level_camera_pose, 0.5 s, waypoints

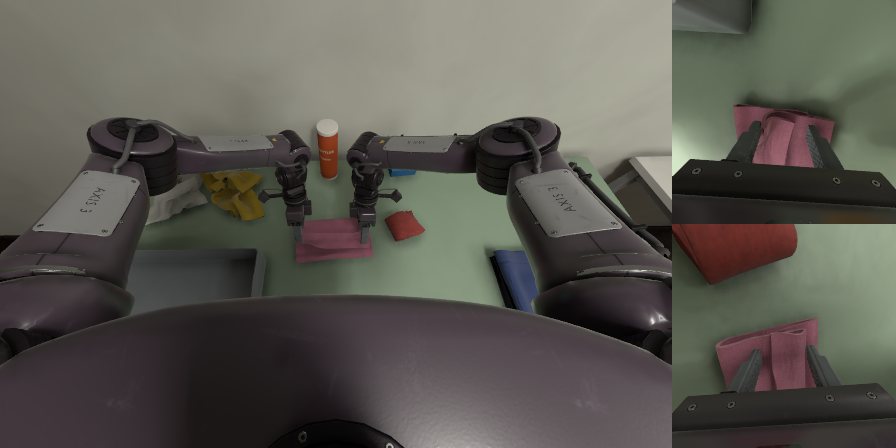R 86 659 313, 0 92 -38, 5 -38 -92, 56. L -117 658 317, 1 93 -37, -5 37 93, 56. Base. Head 0 62. Camera 697, 0 89 47, 100 0 0
R522665328500592462505462408056 L471664329501593463495537593056 B500500500 E500500

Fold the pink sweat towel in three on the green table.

R522664320500593462505462407056 L471664319
